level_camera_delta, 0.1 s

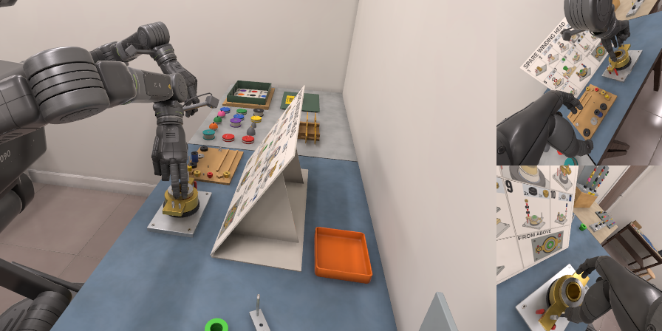R -146 445 682, 0 100 0, 17 0 -99, 67, tips 15 6 124, 24 88 125, 7 88 126, -10 40 66, -21 39 59. L -192 371 976, 0 100 0, -82 0 57, 61, tips 15 -9 124, 24 -85 126, 6 -85 125, -10 -40 66, -21 -40 59. Base. Camera 533, 2 50 87, 100 -3 0

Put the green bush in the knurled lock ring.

R510485470500492500483t500508500i500492500m500494500r500500499l500500500 L500500500t500500500i500500500m500500500r500500499l499500499
